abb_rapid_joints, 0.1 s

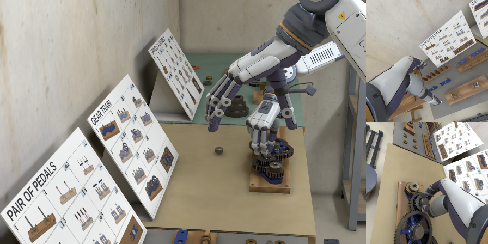R joints 73 90 -92 112 111 -45 -50, 416 -365 86, -1 -1 -100, 52 85 -1, 17, tips 14 30 124, 24 62 125, 6 63 125, -10 41 57, -22 41 51. L joints 100 75 -55 119 88 -100 42, 440 337 418, 0 0 -100, -100 0 0, 96, tips 15 12 123, 21 -106 124, 4 -106 125, -13 -107 122, -28 -104 102. Torso joints 710. Base. Camera 422 1222 727, 13 -93 -33, -99 -14 -2
T_ROB_R: MoveAbsJ [72.6,89.8,-92.0,112.4,111.3,-44.9,-50.5], vmax, fine, tool0;
T_ROB_R: g_MoveTo 17.4;
T_ROB_R: Set_thumb [14.0,30.1,124.2];
T_ROB_R: Set_index [23.6,62.5,125.5];
T_ROB_R: Set_middle [6.1,62.7,125.2];
T_ROB_R: Set_ring [-9.9,41.3,56.6];
T_ROB_R: Set_little [-21.7,41.4,51.1];
T_ROB_L: MoveAbsJ [99.6,74.7,-55.5,119.1,87.7,-100.3,42.1], vmax, fine, tool0;
T_ROB_L: g_MoveTo 96.0;
T_ROB_L: Set_thumb [15.1,12.0,123.1];
T_ROB_L: Set_index [21.1,-105.7,124.2];
T_ROB_L: Set_middle [4.0,-106.2,125.3];
T_ROB_L: Set_ring [-12.5,-106.9,121.5];
T_ROB_L: Set_little [-28.1,-104.4,102.2];
Set_torso [709.5];
Set_base [0.0,0.0,0.0];

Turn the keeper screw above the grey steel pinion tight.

T_ROB_R: MoveAbsJ [70.7,93.3,-91.8,119.7,92.1,-35.7,-19.4], vmax, fine, tool0;
T_ROB_R: g_MoveTo 2.9;
T_ROB_R: Set_thumb [16.2,41.0,121.2];
T_ROB_R: Set_index [22.6,57.9,124.1];
T_ROB_R: Set_middle [6.0,57.6,123.2];
T_ROB_R: Set_ring [-10.0,41.8,56.2];
T_ROB_R: Set_little [-21.2,41.2,51.2];
Set_base [0.0,-0.1,0.0];
